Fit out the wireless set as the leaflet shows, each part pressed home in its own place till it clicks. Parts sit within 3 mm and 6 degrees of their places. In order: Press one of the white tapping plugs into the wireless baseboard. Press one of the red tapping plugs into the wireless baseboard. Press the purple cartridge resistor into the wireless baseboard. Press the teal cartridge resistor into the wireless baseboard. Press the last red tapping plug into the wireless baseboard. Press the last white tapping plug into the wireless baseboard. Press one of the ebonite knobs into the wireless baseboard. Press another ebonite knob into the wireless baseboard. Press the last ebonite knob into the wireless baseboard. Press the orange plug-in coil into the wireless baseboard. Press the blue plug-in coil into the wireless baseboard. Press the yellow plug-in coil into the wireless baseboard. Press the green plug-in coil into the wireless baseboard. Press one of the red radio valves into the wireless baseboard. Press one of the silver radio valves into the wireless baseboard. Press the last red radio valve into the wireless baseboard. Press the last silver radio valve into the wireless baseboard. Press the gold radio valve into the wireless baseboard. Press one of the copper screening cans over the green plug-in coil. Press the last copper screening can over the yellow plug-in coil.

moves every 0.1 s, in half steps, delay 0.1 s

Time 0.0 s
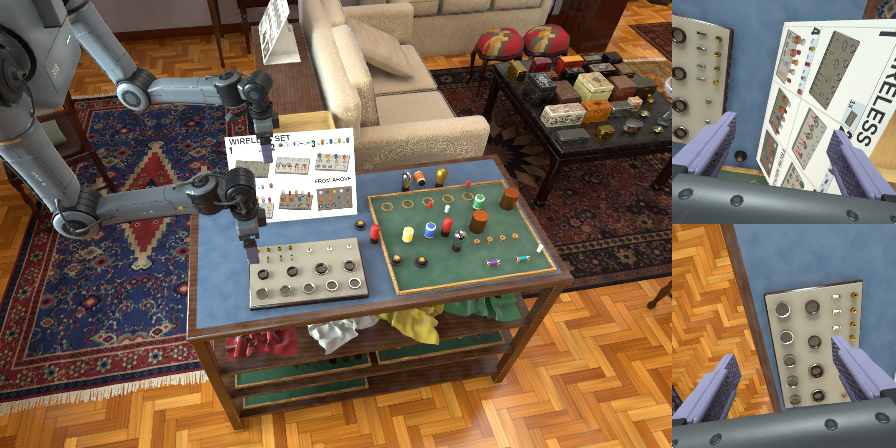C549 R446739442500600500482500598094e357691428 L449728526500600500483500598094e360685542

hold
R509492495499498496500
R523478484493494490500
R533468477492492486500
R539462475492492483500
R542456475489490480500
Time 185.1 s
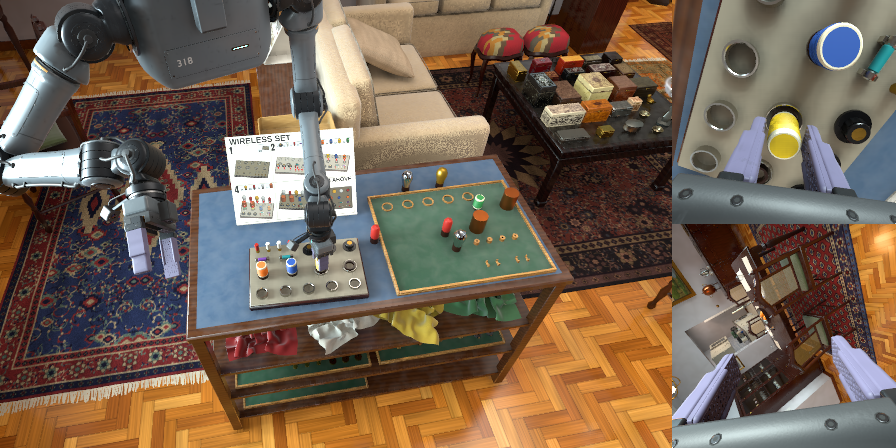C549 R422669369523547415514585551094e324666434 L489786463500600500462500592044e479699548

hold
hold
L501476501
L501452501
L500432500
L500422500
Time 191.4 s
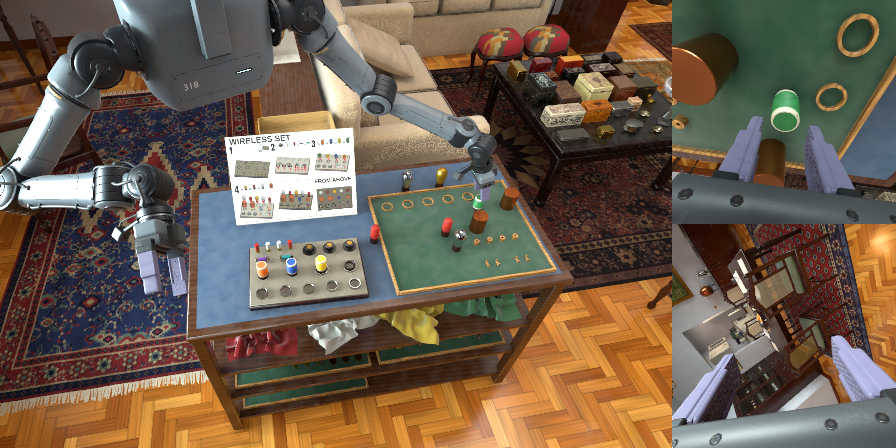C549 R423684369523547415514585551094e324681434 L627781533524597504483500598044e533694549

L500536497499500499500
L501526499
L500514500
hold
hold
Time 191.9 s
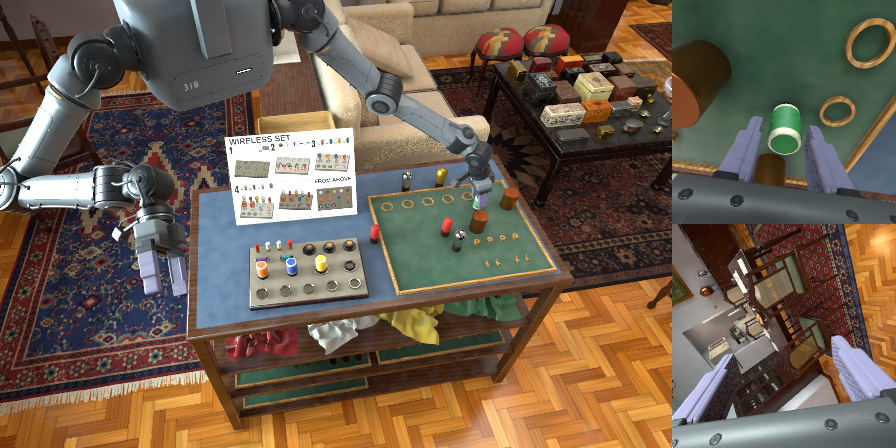C549 R423684369523547415514585551094e324681434 L626789533524597504483500599044e536691546

hold
L500500500500500500494
hold
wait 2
L500500500500500500494
hold
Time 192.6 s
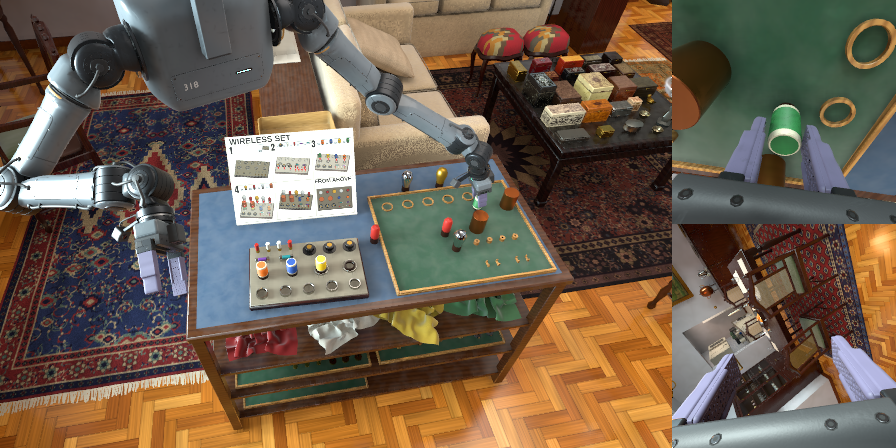C549 R422684369523547415514585551094e324681434 L626789533524597504483500599038e536691546

L500500500500500500494
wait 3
L500500500500500500494
hold
hold
L500480500
L500460500
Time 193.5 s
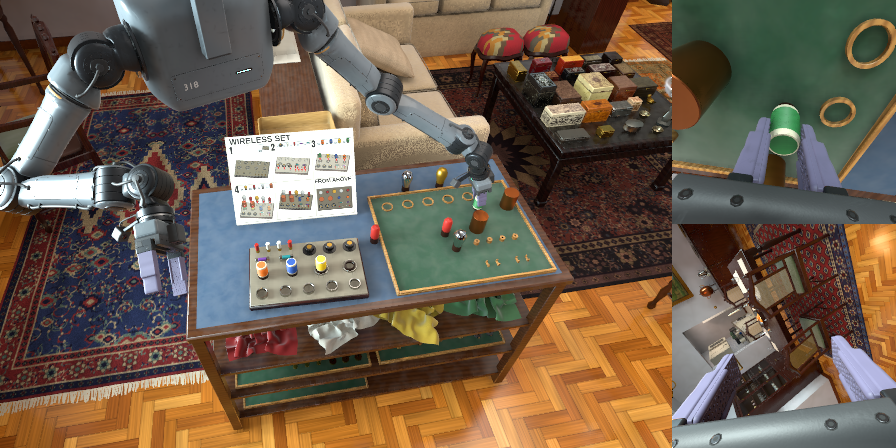C549 R423684369523547415514585551094e324681434 L626789533524597504483500599029e536691546

L499446501
L500442500
L500462500
L500486500
hold
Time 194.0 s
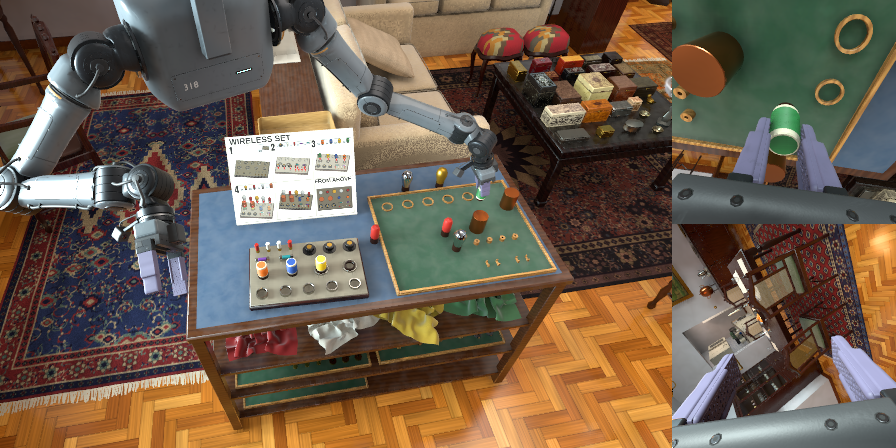C549 R423684369523547415514585551094e324681434 L626777533524597504483501599029e530696551

hold
L486478491
L467458479500498500500
L441462465500496500500
L423472454501494501500
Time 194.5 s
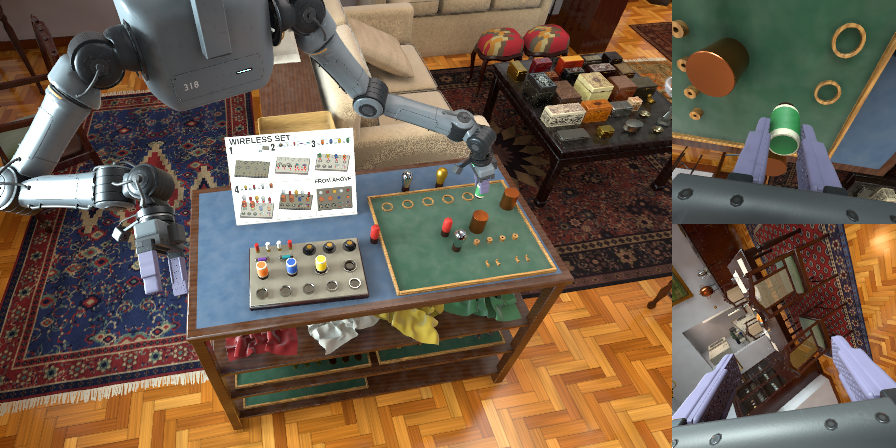C549 R423684369523547415514585551094e324681434 L623772531525597504482501598029e525699552

L411486448501494501500
L412494446500496500500
L409500445499496501500
L409502445499496501500
L412504446500496500500
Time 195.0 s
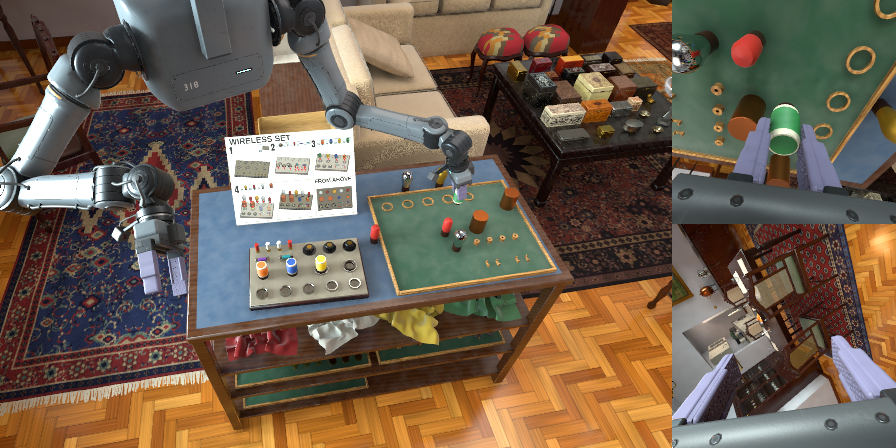C549 R422684369523547415514585551094e324681434 L600767518524597505478500597029e505709552

L412504446500494500500
L412504446500494500500
L412504446500496500500
L410504447501496501500
L412504446499496501500
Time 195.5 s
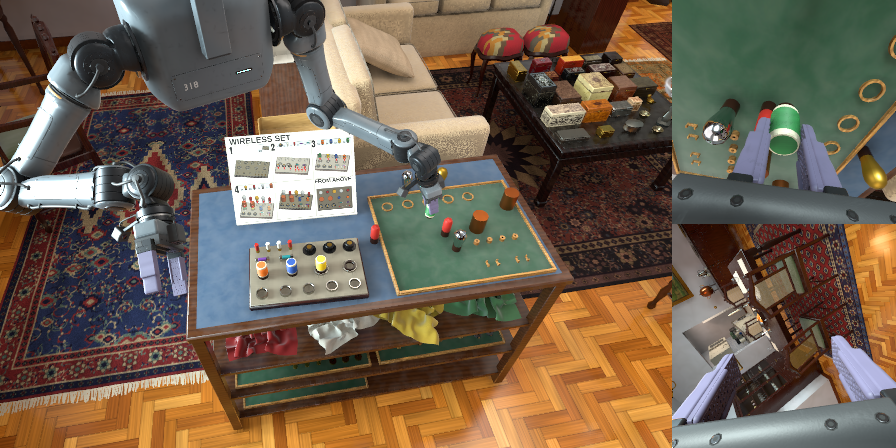C549 R422684369523547415514585551094e324681434 L575768503525597507473500596029e492712557

L413504447499496501500
L411504448500494500500
L413502447500494500500
L413504447
L412504446499496501500
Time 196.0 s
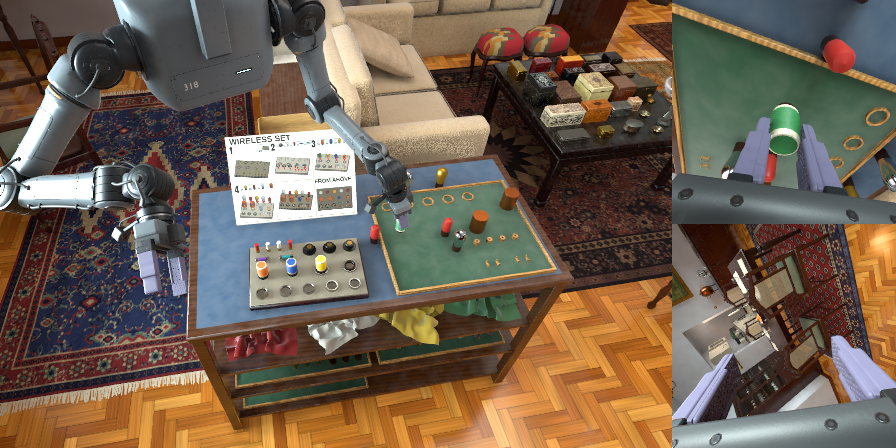C549 R423684369523547415514585551094e324681434 L550769489524597508468500595029e491711563

L412504446500494500500
L412508446500496500500
L413512447499496501500
L418518450499496501500
L428524458501496501500
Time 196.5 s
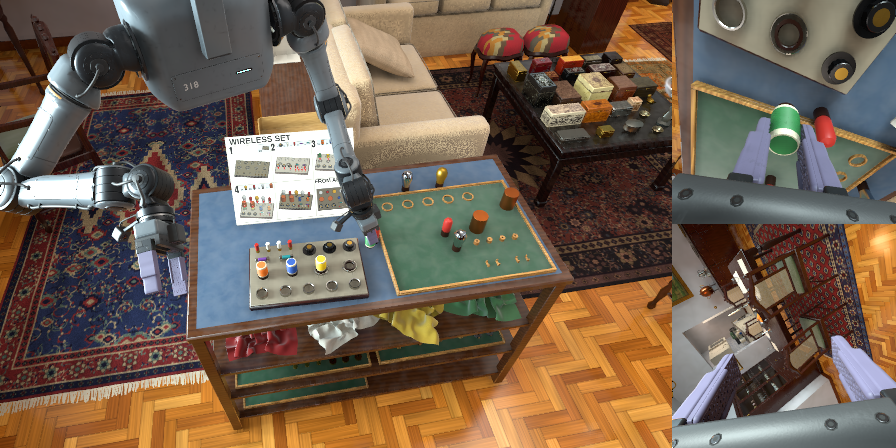C549 R423684369523547415514585551094e324681434 L526771475524597508464501593029e497711559

L448530467
L463536477499498501500
L479534489
L494526497
L501512499
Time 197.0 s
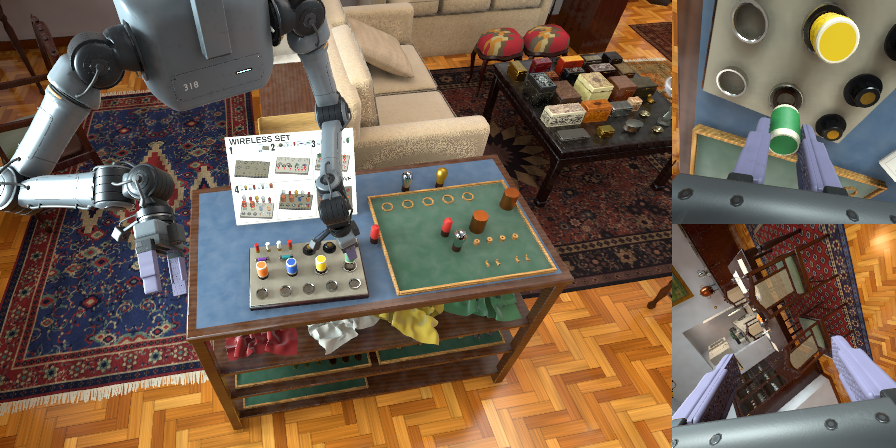C549 R422684369523547415514585551094e324681434 L512780467523597509462500592029e498712551

hold
L500500500
hold
L501502501
L501508501
L501514501
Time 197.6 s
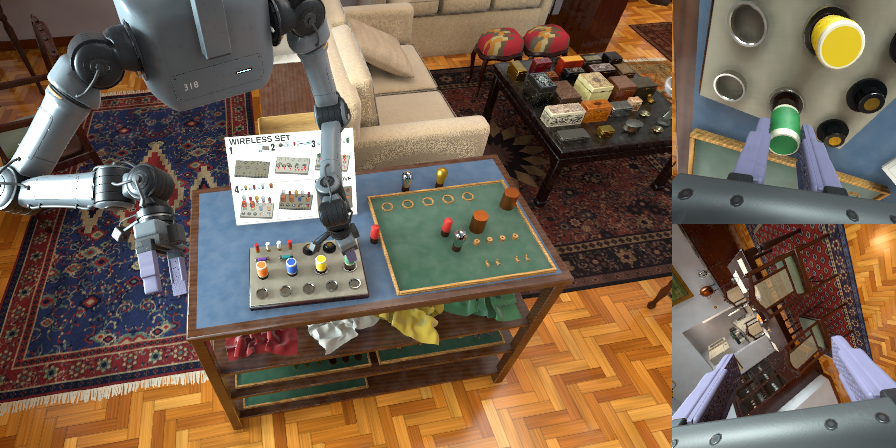C549 R422684369523547415514585551094e324681434 L512782467523597509462501593029e497712551

L500516500
L499516499
L500518500
L500514500
L500512500
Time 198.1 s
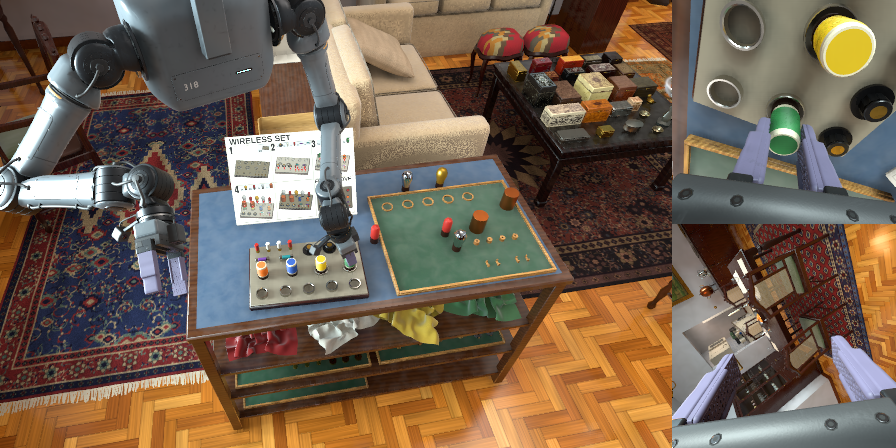C549 R423684369523547415514585551094e324681434 L512786467523597509462500592029e497712550

hold
hold
L500506500
L500500500
L500498500
hold
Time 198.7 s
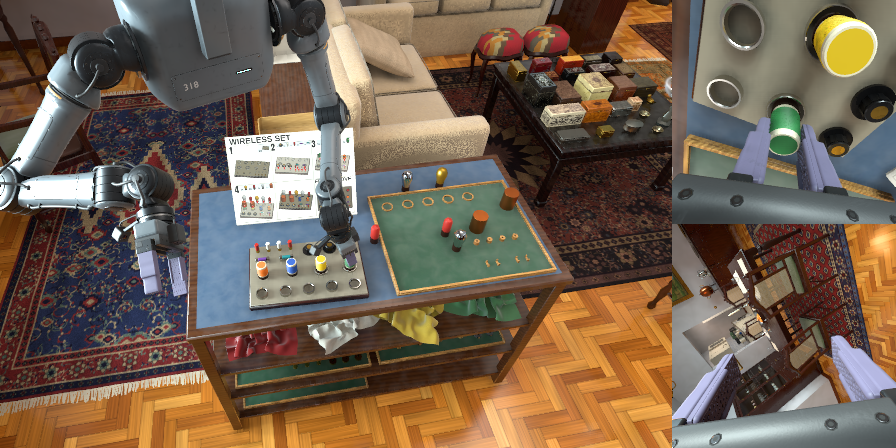C549 R422684369523547415514585551094e324681434 L512786467523597509462500592029e497712550

L500498500
hold
L500498500500500500515
hold
hold
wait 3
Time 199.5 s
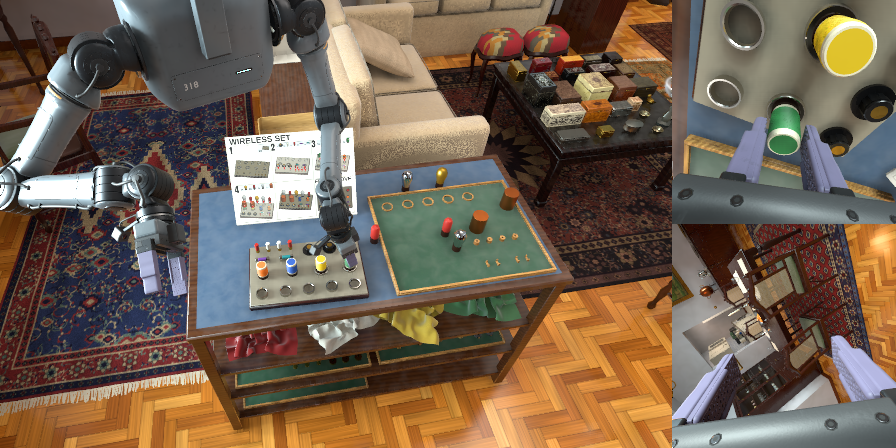C549 R423684369523547415514585551094e324681434 L512785467523597509462501592044e497712550

hold
hold
L501470501
L504440507500500503500
L520438531497498508500
L537452558494496514500
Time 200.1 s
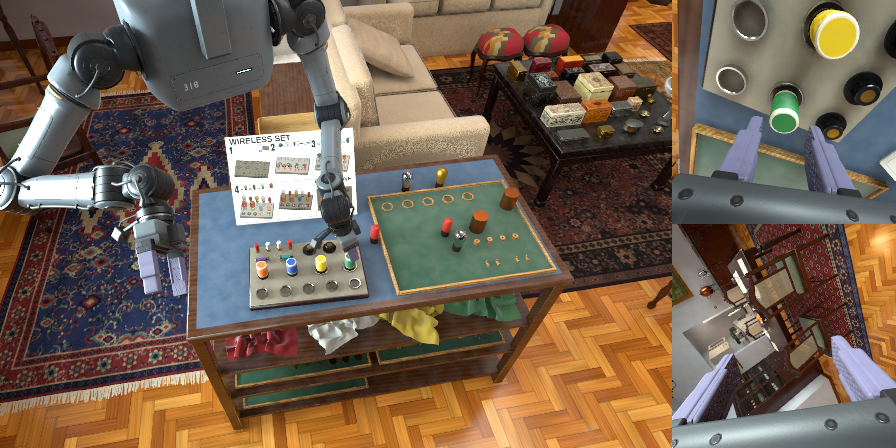C549 R423684369524547415514585551094e324681434 L513777468521597508462501592044e497712552

L551478578494496517500
L556500584494498517500
L555512580494498514500
L551518576494496514500
L543522564495496513500
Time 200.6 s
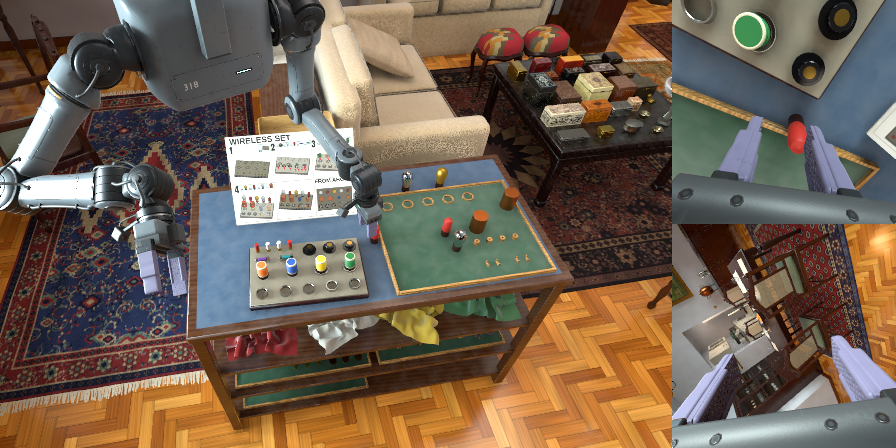C549 R422684369524547415514585551094e324681434 L529774490505600502459501591044e470712560

L531524548497498508500
L517526528498500504500
L507524510
L501514501
L500504500
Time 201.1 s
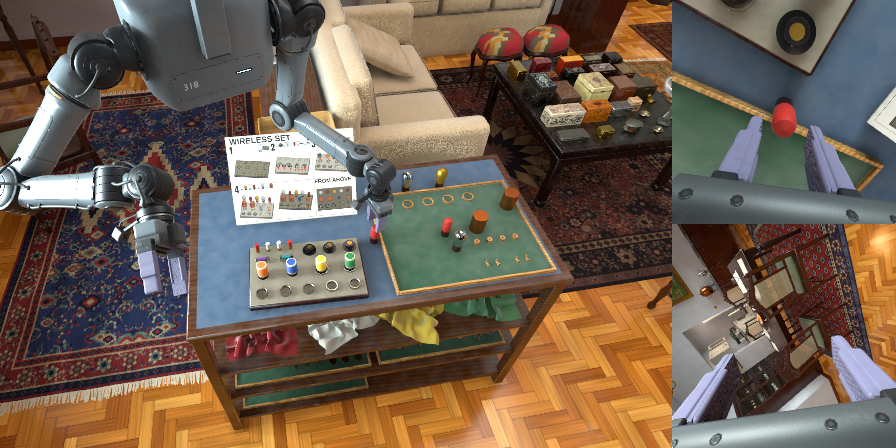C549 R422684369523547415514585551094e324681434 L533780497500600500458500591044e464712555

hold
hold
L500516500
L499530501500498500500
L499532501
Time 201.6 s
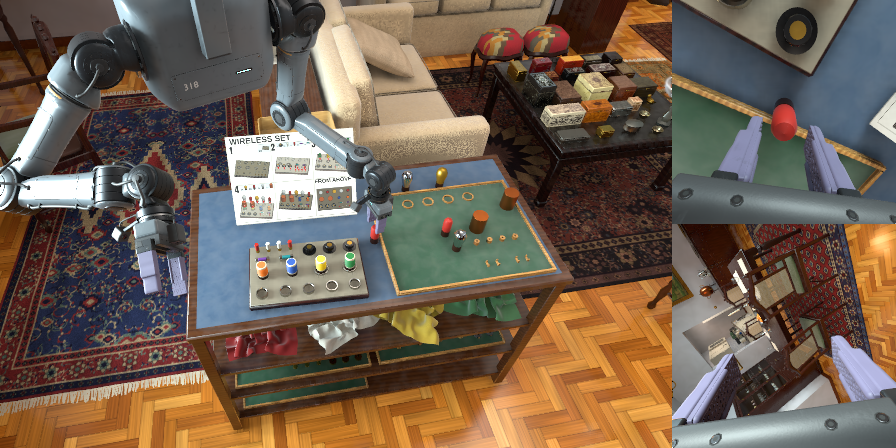C549 R423684369523547415514585551094e324681434 L533783497500600500458500591044e465712555

L500528500
L500522500
L500518500
hold
hold
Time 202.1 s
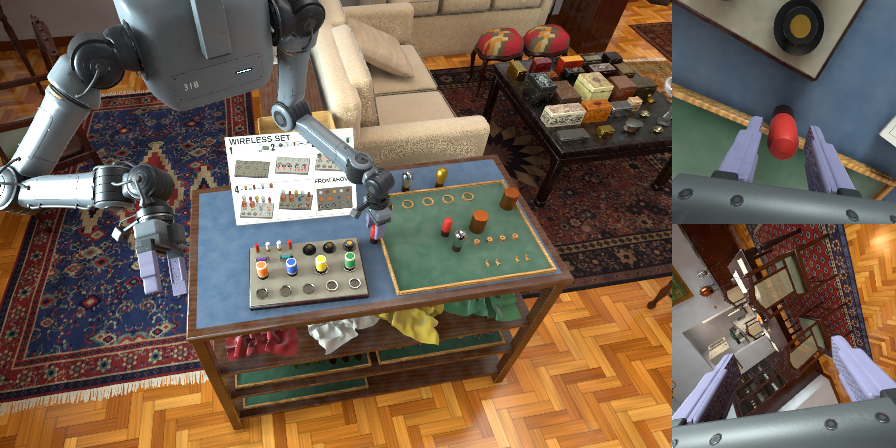C549 R422684369523547415514585551094e324681434 L533789497500600500457500590044e466713554

hold
hold
L500500500500500500494
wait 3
L500500500500500500494
hold
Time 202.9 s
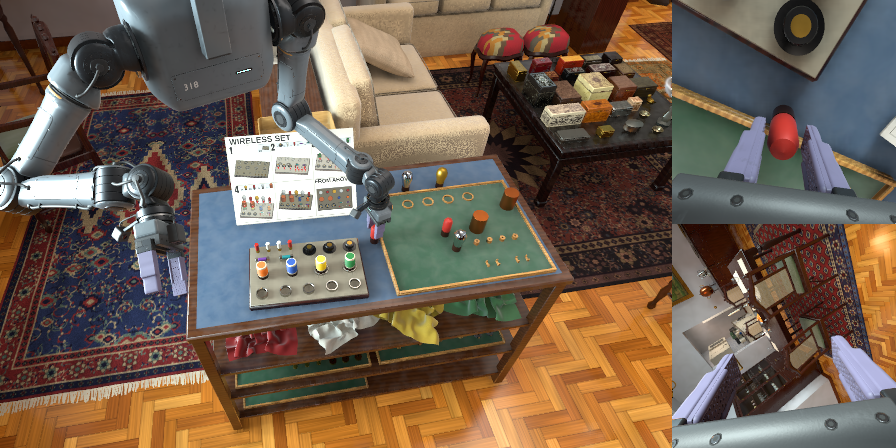C549 R422684369523547415514585551094e324681434 L533789497500600500457500590038e466713554

L500500500500500500494
hold
L500500500500500500494
hold
L500500500500500500494
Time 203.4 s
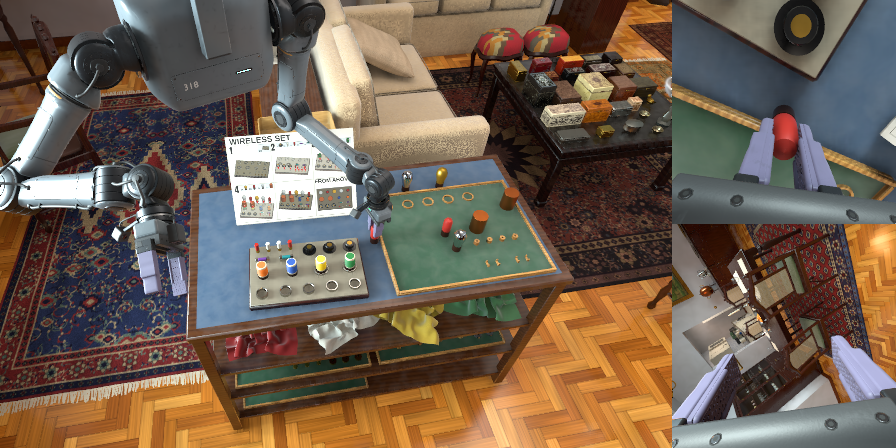C549 R423684369523547415514585551094e324681434 L533789497500600500457500590023e466713554

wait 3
L500482500
L500460500
L500444500
L500442500
L500462500
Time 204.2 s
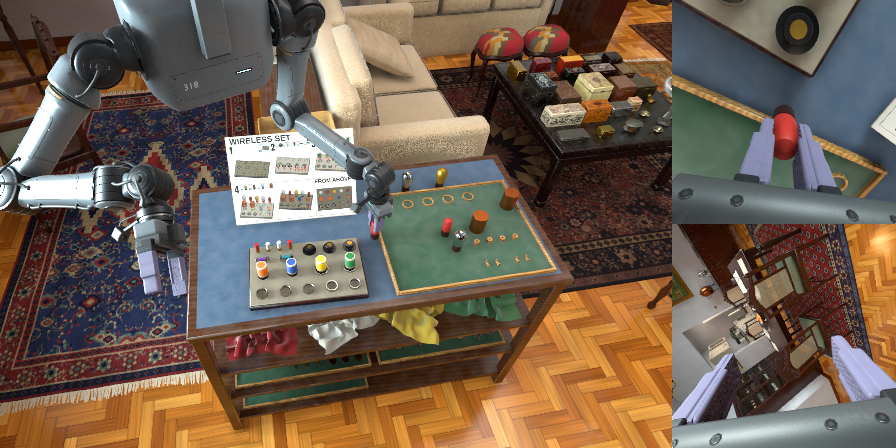C549 R422684369523547415514585551094e324681434 L533780497500600500457500590023e464712555

hold
hold
hold
L486476491
L470454479
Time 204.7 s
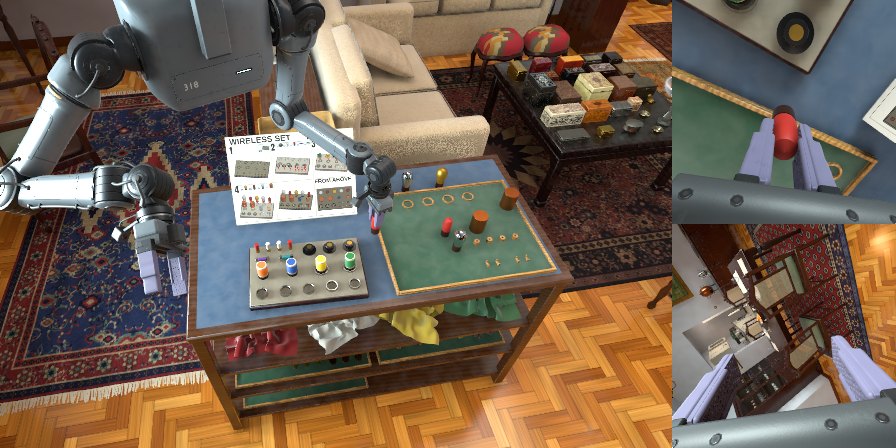C549 R423684369523547415514585551094e324681434 L533776497500600500457500590023e464712555

L448454464500502500500
L428466452e503496521
L417476446
L416484444
L416490444500502503500
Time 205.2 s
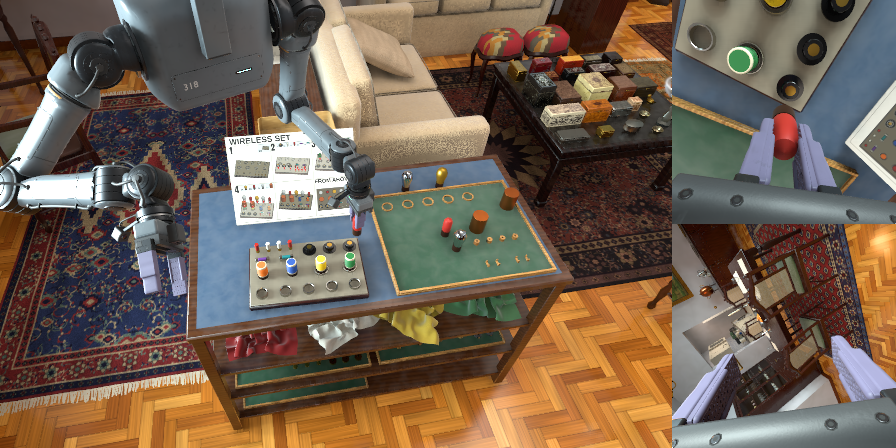C549 R422684369523547415514585551094e324681434 L513766484501600500458500591023e468711563

L416492441
L415494440
L415496443500502500500
L413496441
L415494440
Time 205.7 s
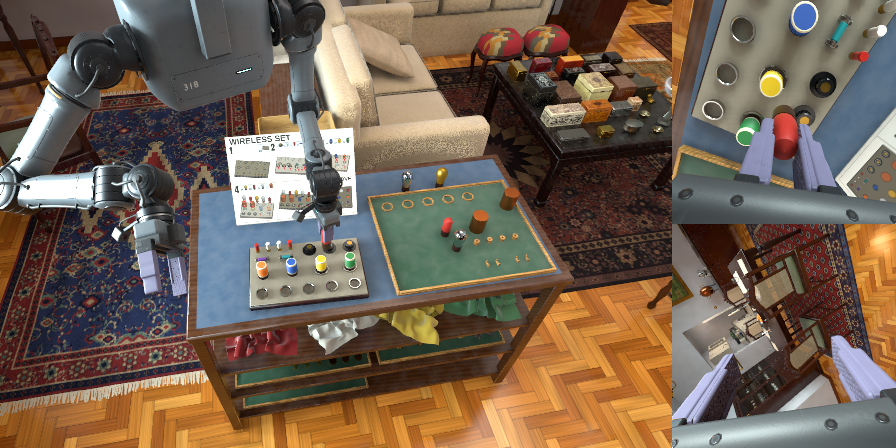C549 R422684369523547415514585551094e324681434 L491764470501600501460500592023e476712560

L415494440499502501500
L415496443
L415498443
L416500441
L416506441500502500500
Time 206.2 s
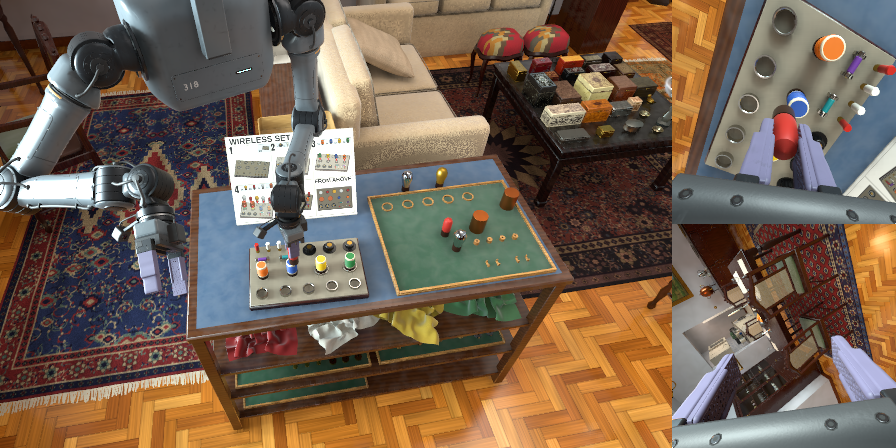C549 R422684369523547415514585551094e324681434 L468763455500600500461500592023e480714546

L416514444
L425528452
L441540459500502503500
L461548473
L478548485
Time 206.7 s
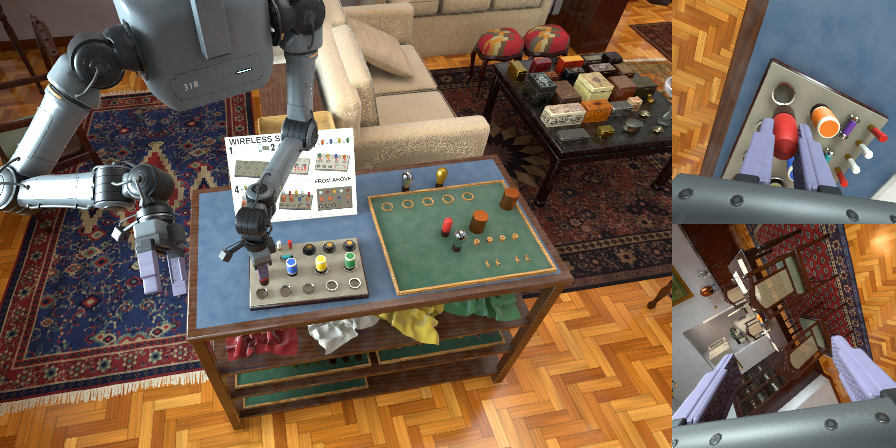C549 R422684369523547415514585551094e324681434 L448771442500600501462499592023e474713529

L492540497
L497526500
L500514500
hold
hold
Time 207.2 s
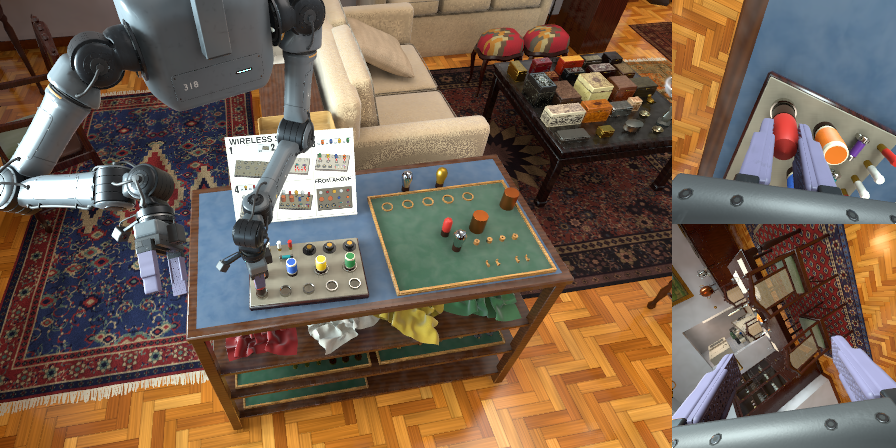C549 R422684369523547415514585551094e324681434 L446779441500600501462499592023e471712526

hold
L503504500
L503508500
L503512500
L500512500
L500514500
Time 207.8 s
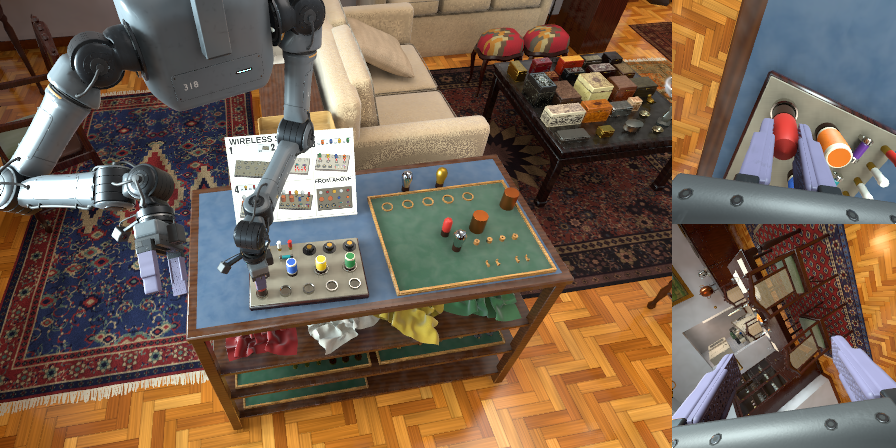C549 R422684369523547415514585551094e324681434 L446781441500600501462499592023e471712526

L501516501499500499500
L501516501
L501514501
L503512500
hold
hold
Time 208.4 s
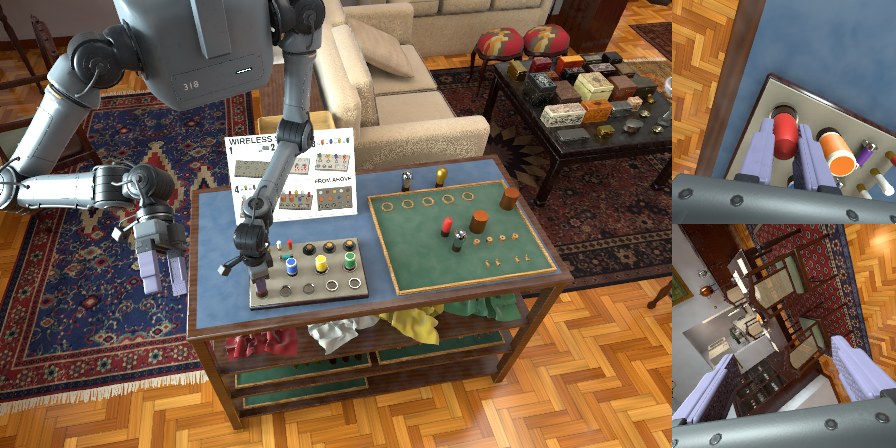C549 R423684369523547415514585551094e324681434 L446783441500600500462500593023e471712526

L503506500
L503498500
hold
hold
L503498500500500500519
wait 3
